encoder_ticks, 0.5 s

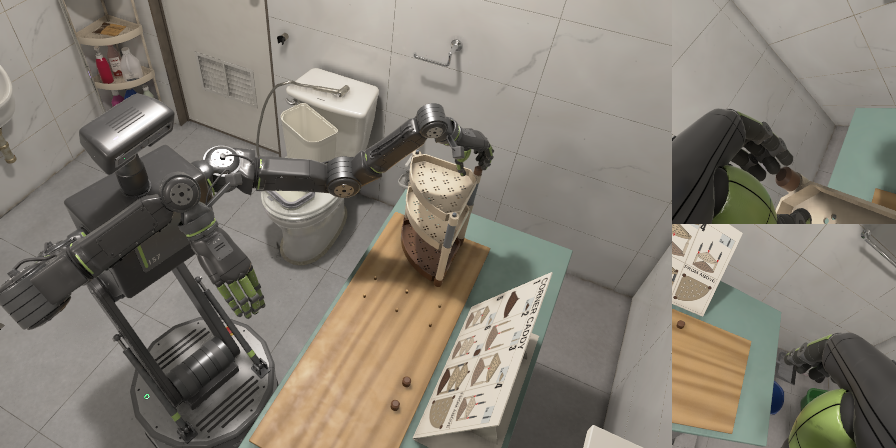R joints 133 20 -85 93 -84 97 -106, 427 -21 452, 0 0 -100, 100 0 0, 96, tips 15 -12 123, 21 106 124, 4 106 125, -13 107 122, -28 104 102. L joints 73 47 3 61 -5 -95 17, 500 690 337, 9 14 -99, -46 -87 -17, 41, tips 16 -18 124, 21 -75 125, 4 -75 125, -13 -75 122, -28 -76 109. Torso joints 390. Base. Camera 992 -341 1338, -46 48 -75, 72 70 0
3562,2280,1084,3109,1094,3152,836,96,15,-12,123,21,106,124,4,106,125,-13,107,122,-28,104,102,2884,2579,2085,2745,1992,969,2247,41,16,-18,124,21,-75,125,4,-75,125,-13,-75,122,-28,-76,109,390,0,0,2048

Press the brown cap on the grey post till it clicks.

3560,2272,1082,3100,1092,3151,834,96,15,-12,123,21,106,124,4,106,125,-13,107,122,-28,104,102,2776,2580,2127,2807,2008,995,2272,41,15,-19,125,21,-75,125,4,-74,126,-12,-75,122,-28,-76,109,390,0,0,2048
